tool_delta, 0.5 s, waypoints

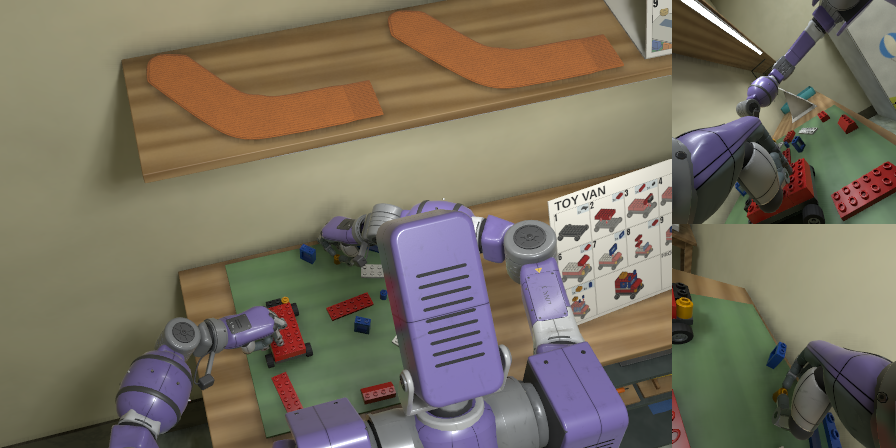R 5 1558 1054, -1 100 1, -79 -2 61, 3, tips 18 33 107, 18 58 108, 7 43 69, -10 40 61. L -112 1493 813, 41 89 21, -79 46 -39, 0, tips 21 -44 80, 18 -47 124, 6 -44 74, -10 -40 66. Base. Camera 2361, 0 81 59, 100 0 0

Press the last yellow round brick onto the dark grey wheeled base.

R522504467499499500497t500505497i501493496m500500495r500501496 L500505510t500499500i500499501m500500500r500500500 B499500500
